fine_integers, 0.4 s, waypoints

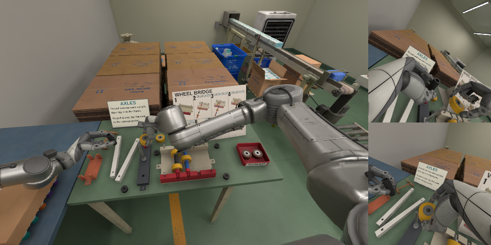R 572 74 179, -5 42 -91, 99 11 0, 29, tips 13 18 134, 17 77 135, 7 49 68, -11 47 60. L 573 211 193, 19 -94 -30, -98 -20 0, 12, tips 16 -36 134, 26 -63 135, 7 -65 135, -11 -47 60. Base. Camera 137 -13 663, 71 -13 -69, -18 -98 0
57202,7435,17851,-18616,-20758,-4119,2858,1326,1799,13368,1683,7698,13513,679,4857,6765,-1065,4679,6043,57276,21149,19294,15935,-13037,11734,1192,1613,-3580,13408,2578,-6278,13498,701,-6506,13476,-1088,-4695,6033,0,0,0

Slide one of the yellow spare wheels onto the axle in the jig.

56931,10693,17061,-18620,-20758,-4115,1307,1525,3594,13070,1868,5998,13112,682,4812,6737,-1064,4686,6043,57285,21199,19282,15941,-13043,11731,54,1212,-5278,12810,2428,-5621,13335,683,-5710,13127,-1087,-4702,6035,0,-1,-2
